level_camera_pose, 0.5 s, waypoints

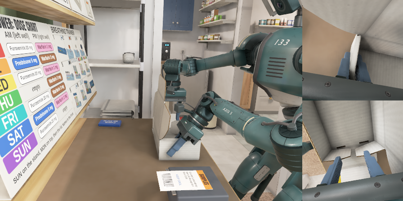R 90 299 918, 0 100 0, -100 0 -8, 50. L 75 347 703, -60 79 -5, -8 0 100, 13. Base. Camera 387, 1 24 97, 100 -3 0
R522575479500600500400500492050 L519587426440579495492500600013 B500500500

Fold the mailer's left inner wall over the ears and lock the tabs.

R523573480501600501400501492047 L519592426438579495492501600007
